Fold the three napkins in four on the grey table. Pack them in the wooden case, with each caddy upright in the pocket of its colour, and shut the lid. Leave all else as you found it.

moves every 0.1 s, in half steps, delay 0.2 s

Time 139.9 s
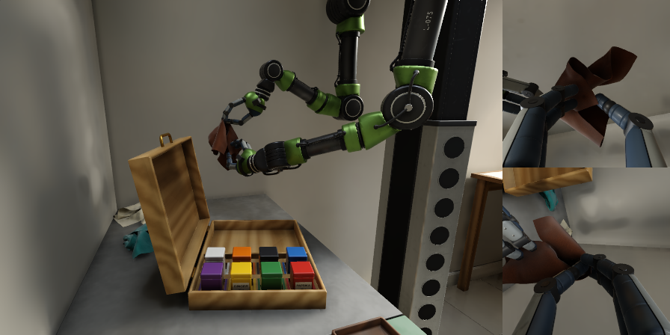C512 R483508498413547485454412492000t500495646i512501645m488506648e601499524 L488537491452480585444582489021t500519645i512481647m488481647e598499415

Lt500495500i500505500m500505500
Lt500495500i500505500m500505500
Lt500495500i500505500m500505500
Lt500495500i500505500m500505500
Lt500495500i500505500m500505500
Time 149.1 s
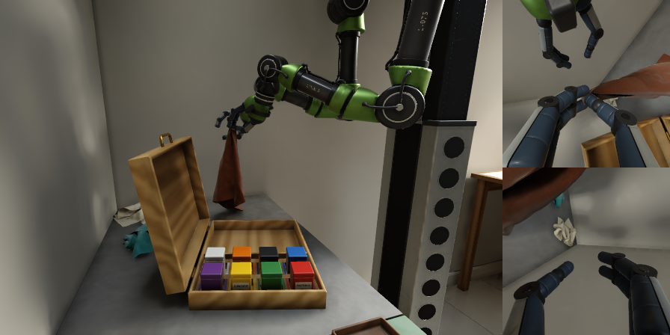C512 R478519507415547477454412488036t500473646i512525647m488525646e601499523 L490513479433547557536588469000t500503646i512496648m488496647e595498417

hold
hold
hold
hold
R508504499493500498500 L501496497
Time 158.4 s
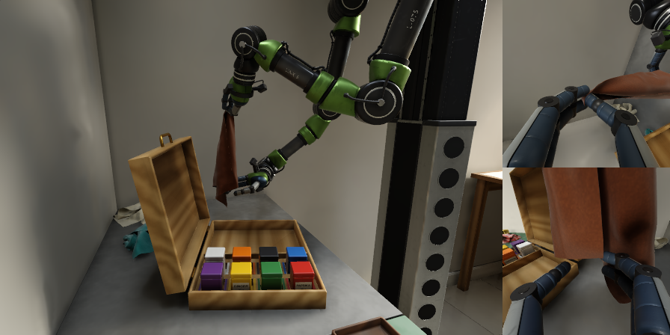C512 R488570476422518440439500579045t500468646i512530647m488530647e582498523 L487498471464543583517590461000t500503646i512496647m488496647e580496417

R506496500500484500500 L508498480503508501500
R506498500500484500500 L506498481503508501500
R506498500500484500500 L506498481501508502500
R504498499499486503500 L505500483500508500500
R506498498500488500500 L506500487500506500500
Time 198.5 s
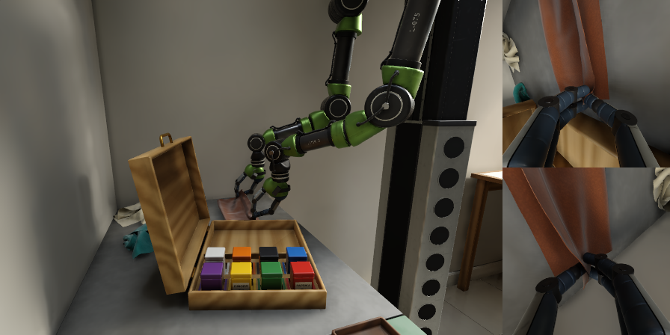C512 R492590526442581498419442498000t500496646i512504648m488506647e589499523 L510589469442582506581558493000t500503645i512496647m488497646e591498421

hold
hold
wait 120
R506498500
R509498501 L504498499
R513498502
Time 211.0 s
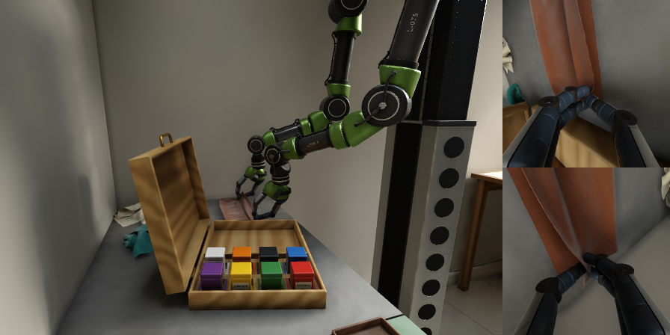C512 R493592527443582498418443498000t500496646i512504648m488506647e588499523 L511592469444582505582557493000t500503645i512496647m488497646e590497422

R511498502 L504498501
R509498501
hold
R504498501 L502498499
hold
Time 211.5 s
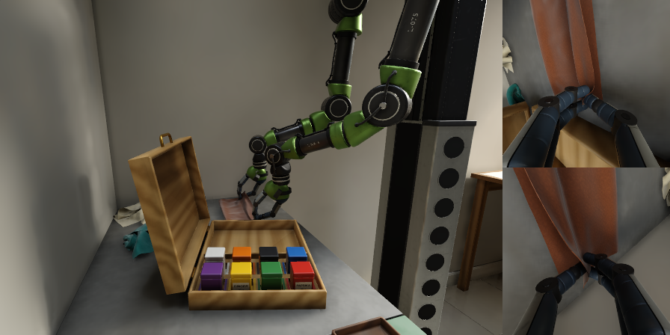C512 R495592527443582498418443498000t500496646i512504648m488506647e590499523 L511592470444582505582557493000t500503645i512496647m488497646e591497422

hold
R502498499
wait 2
Rt500517491i500485492m500487494 Lt500485492i500514493m500512494
R502496499t500510494i500490494m500491496 L502498499t500491495i500508495m500507496
R502494499t500495498i500504498m500503499 L502496499t500506499i500496498m500494499
R502492499t500496500i500502499m500501500 L502494499t500505500i500498499m500496500
R502492499t500487500i500512499m500510500 L501492497t500514501i500489500m500487501
R502492499501500502500t500492501i500508500m500505501 L501492497t500509501i500493500m500492501
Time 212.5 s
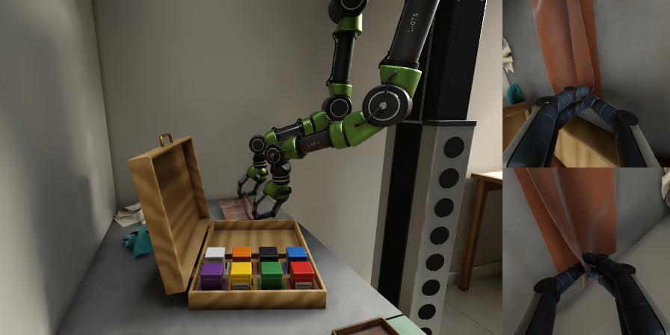C512 R495591527443582498418443498000t500494645i512505647m488506646e591499523 L511591470444582505582557493000t500505644i512495646m488495646e591498422

R502492499t500488500i500512500m500511500 L501492497t500512500i500488500m500488500
Rt500493500 Lt500507500m500493500
Ri500505500 L502496499t500504500
Li500498500
hold
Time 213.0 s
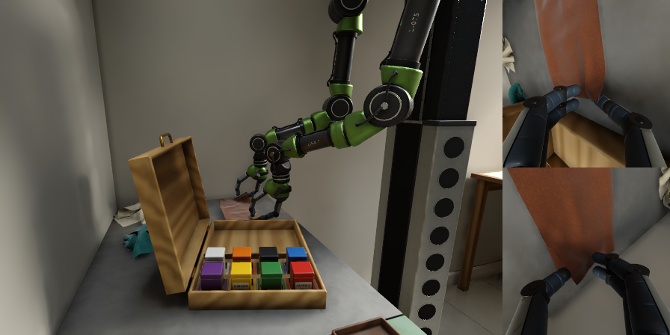C512 R495590527443582498418443498020t500481645i512518647m488517646e591499523 L511590469444582505582557493021t500520645i512482646m488482646e591498422

hold
R511498500i500501500 L509498501t500501500i500499500
R522498501t500498500i500502500m500502500 L517498505t500502500i500498500m500498500
R537496504 L531498510
R549496506t500497500i500503500m500503500 L541496513t500503500i500497500m500497500
R555494506 L548494517
R556490503t500498500i500502500m500502500 L550490516t500502500i500498500m500498500
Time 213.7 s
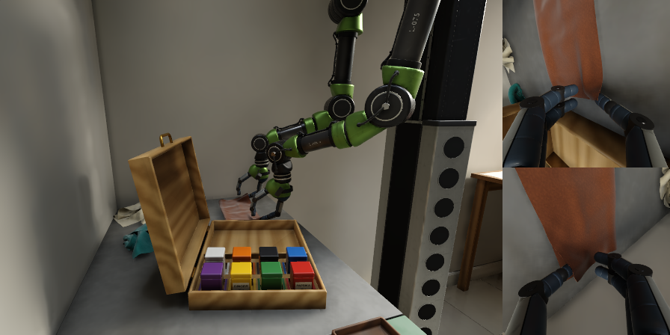C512 R497590527443582498418443498025t500478646i512520647m488520646e594499523 L513590470444582505582557493025t500521645i512480646m488480647e592498421

R548480498 L548480515
R537468491 L541468513
R523456487 L533456509
R516448486499500498500 L524448506
R512444485 L516444503
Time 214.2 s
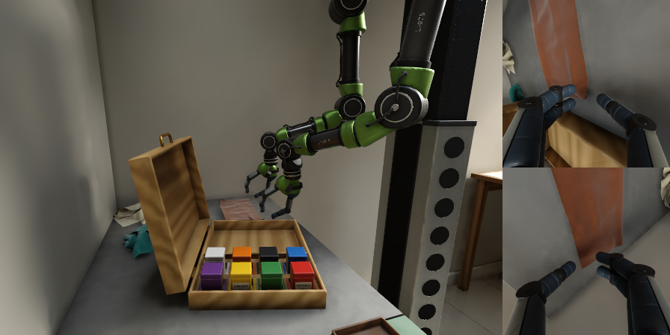C512 R507587528443582498418443498030t500476646i512523647m488523646e604498522 L522587473443582505582557493030t500524645i512477646m488477647e598499418

R510444486 L511444502
R506450487 L509450501
R505460490 L506460500
R504474492
L502486499
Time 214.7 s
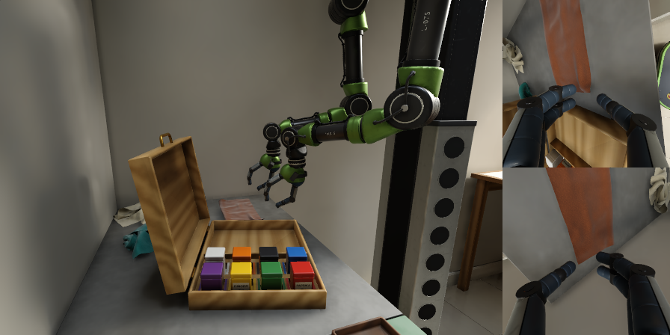C512 R509577525443582498418443498030t500476646i512523647m488523646e609498522 L525577474444582505582557493030t500524645i512477646m488477647e602499414

hold
R502496499
hold
hold
R499502496503494501500i500501500 L500498489503500501500
R493506492504486501500t500498500i500502500m500502500 L498496477503502501500
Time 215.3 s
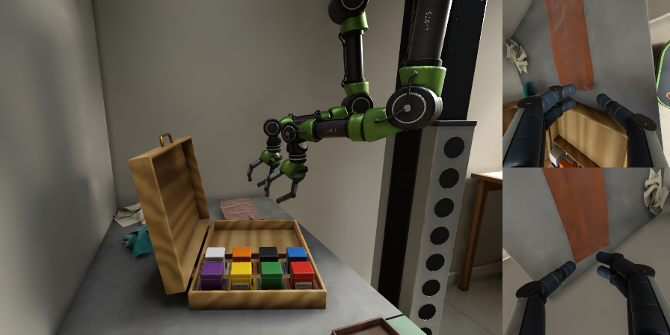C512 R509574524443582498418443498030t500476646i512523647m488523646e610498522 L525574474444582505582557493030t500524645i512477646m488477647e602499414

R486510486508474499500 L497492461503504501500
R483512481511464496500t500498500i500502500m500503500 L498490448501506504500
R479514478513458495500 L497490439501506504500
R478516474515456495500t500498500i500502500m500502500 L500488434501506504500
R478516474515456495500i500502500 L500488434
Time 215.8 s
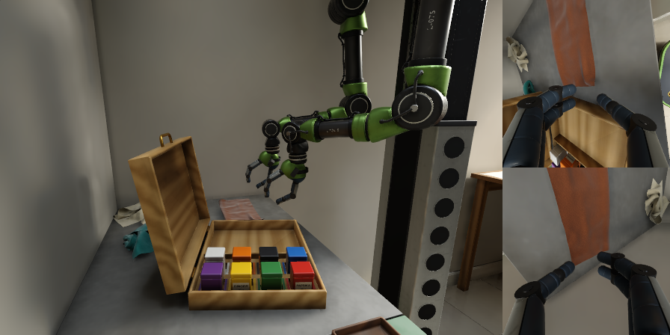C512 R508575523444582496418444490033t500474646i512524647m488524646e608498522 L524574471443582507582557493030t500524645i512477646m488477647e605499411

R477516472515454495500t500498500i500503500m500502500 L502488435501506504500
R478516474514454493500i500502500 L505486437
R480514473514454493500t500498500i500502500m500502500 L508486438501506504500
R480514473514456493500 L512484438501506504500
R482512473514456493500t500498500i500502500m500502500 L513484440
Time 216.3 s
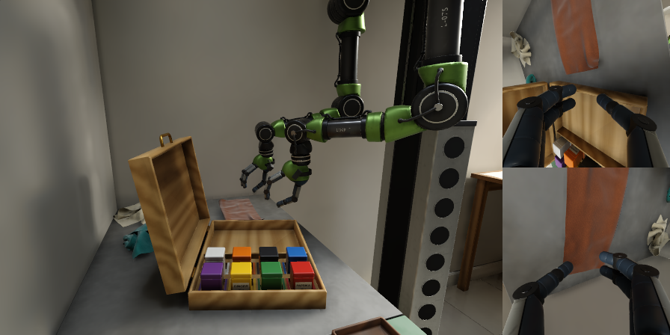C512 R503579518450586487424450458039t500472646i512528647m488527647e600499523 L524571457442581511580559490030t500524645i512477646m488477647e613498407

R484512472514456493500t500498500 L517484441501506502500
R484510472516456492500t500497500i500503500m500503500 L518482443501506502500
R485510471516456490500t500498500i500502500m500502500 L518482445501506502500
R486508473516456490500t500498500i500502500m500502500 L519480446499506504500
R486508473516456490500 L520480448499506504500
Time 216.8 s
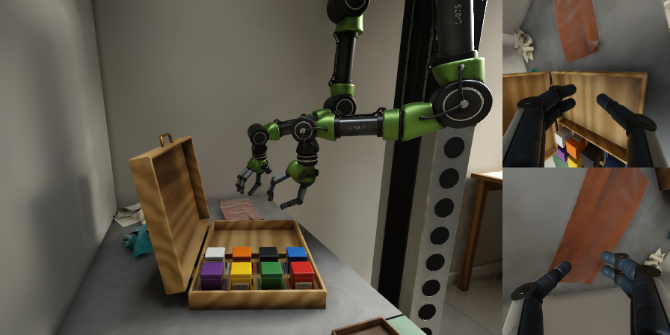C512 R499581513459589482437458435043t500469646i512529647m488529647e592499522 L526569447442580514579560488030t500524645i512477646m488477647e621497404

R487506475516456490500t500498500i500502500m500502500 L524480449
R489506474515456488500m500502500 L526478453499504504500
R489504474517456488500t500497500i500503500m500503500 L528478454499506503500
R489502476517458488500t500498500i500502500 L529476456499506503500
R489500476517458488500t500498500i500503500m500503500 L531476457499506503500
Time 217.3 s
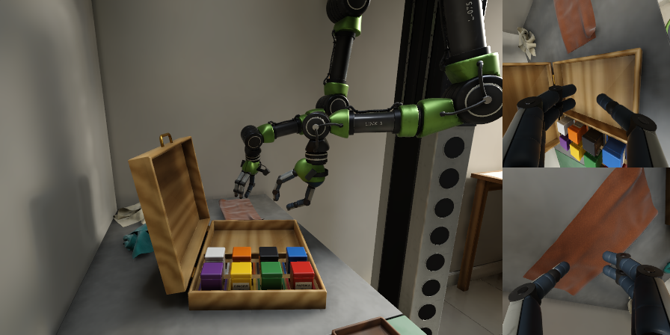C512 R497583508471594481457469415048t500467646i512532647m488532647e585498520 L529565436441579516577561485030t500524645i512477646m488477647e630495404

R489498476517458488500i500502500m500502500 L533476461499506503500
R491498476517458488500t500498500i500502500m500502500 L533476463
R491496476519458487500t500498500 L534476464499506503500
R491496476519458487500t500497500i500502500m500502500 L535476466
R489492476519458487500i500502500 L535474468499506503500
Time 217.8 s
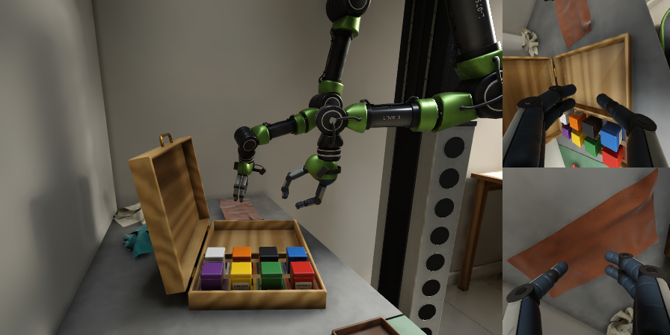C512 R494584502485598486484484403054t500464646i512535647m488535647e577497517 L535560427440578519576563481030t500524645i512477646m488477647e639492407

R490492478519460487500i500502500m500502500 L536472470499506503500
R492498484517464488500 L545466467499508503500
R496508489513472489500 L556458465499508503500
R500520494508482493500i500501500 L558454467497508503500
R503528497 L554458472497506503500
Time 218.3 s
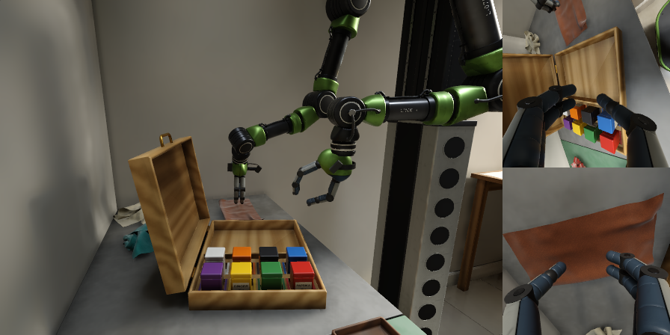C512 R492583498496600495508495400058t500462646i512537647m488537647e570495513 L541556421440577521574564478030t500524645i512477646m488477647e647488412

R502522499502496499500 L538472482499504503500
L522484490
hold
hold
hold
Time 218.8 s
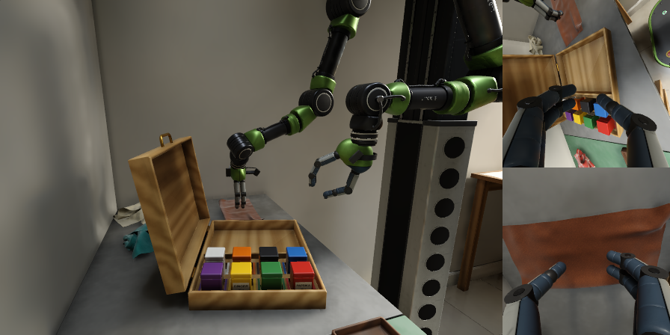C512 R492587497501600500518499402059t500461646i512538647m488537646e567494511 L550548416440576523572565474030t500524645i512477646m488477647e656483421

R503500501
R503500501
hold
R503502501
R501506502
R501514502
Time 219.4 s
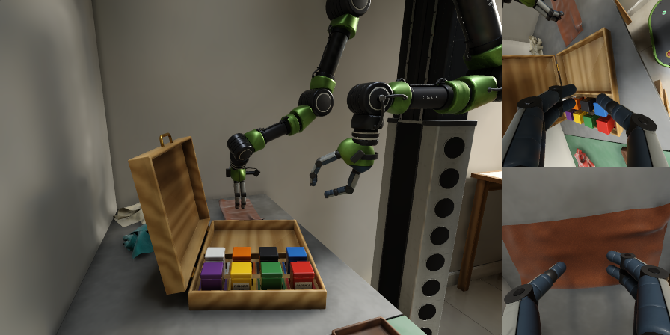C512 R492588498500600500518499402059t500461646i512538647m488537646e567494511 L551548415440576523572565474030t500524645i512477646m488477647e656483421

R501522502501500502500
R503526501
R502524499
R503518501
hold
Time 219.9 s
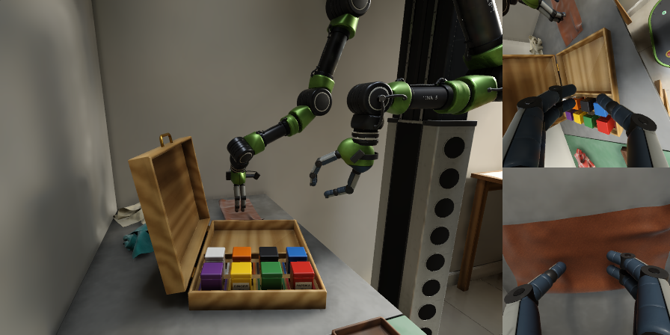C512 R492591498500600500518500402059t500461646i512538647m488537646e565493510 L550548415440576523572565474030t500524645i512477646m488477647e656483421

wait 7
R501500502
R501502502
R501506502
R502506499
R502508499
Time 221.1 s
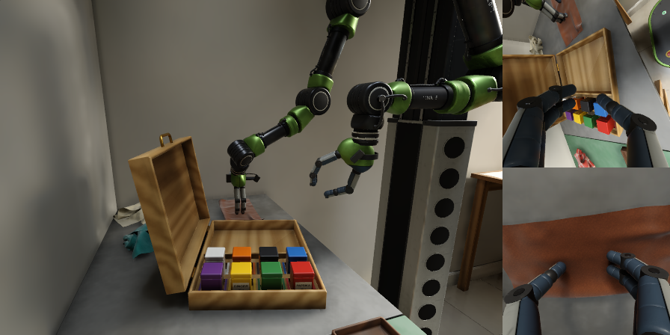C512 R492593498500600500518500402059t500461646i512538647m488537646e563493509 L550548415440576523572565474030t500524645i512477646m488477647e656483421

R502506499
R503508501t500503500i500498500m500498500
R503508501t500507499i500496500m500495500
Rt500510498i500493499m500493499
R503506501t500509498i500493499m500493499
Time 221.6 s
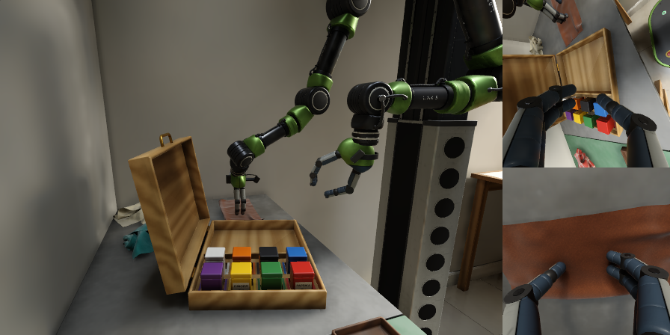C512 R492594498500600500518500402059t500461646i512537646m488537646e562492509 L551548415440576523572565474030t500524645i512477646m488477647e656483421

Rt500509499i500492500m500492500
Rt500504500m500495500
hold
R503506503m500498501
Rt500500501
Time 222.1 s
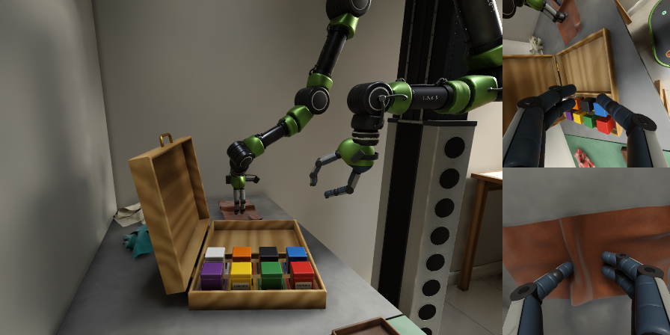C512 R492594498500600499518499402038t500473644i512529645m488529646e562492509 L551548415440576523572565474030t500524645i512477646m488477647e656483421

Rt500498501i500500501m500500501
Rt500499501
Rt500503500i500497500m500497500
Rt500507499i500494499m500494499
Rt500512497i500490498m500490498
R505506502t500513496i500489498m500489498
Rt500511497i500491498m500491498
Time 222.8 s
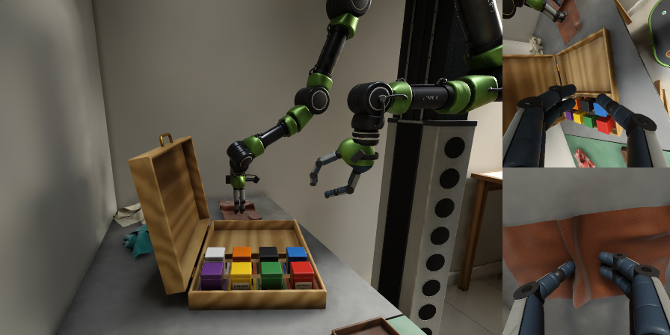C512 R492594498499600499518500402030t500477644i512525645m488524645e562492509 L551548415440576523572565474030t500524645i512477646m488477647e656483421

R505504502t500508498i500493499m500492499
Rt500503500i500496500m500496500
R503504503t500499502i500499501m500499501
R503506503t500496503i500501502m500502502
Rt500496503i500502502
Rt500496502i500503502m500503502
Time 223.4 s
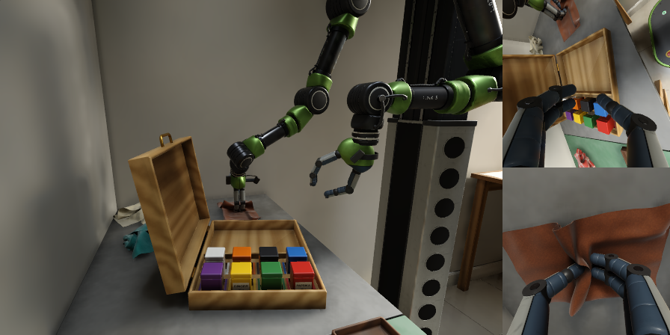C512 R492595498500600500518500402007t500489641i512514643m488513644e562492509 L551548415440576523572565474030t500524645i512477646m488477647e656483421

Rt500496502
R503506503t500494502i500504502m500504502
hold
Rt500494502m500504502
Rt500498501i500503501m500502501
Rt500503499i500499500m500498500
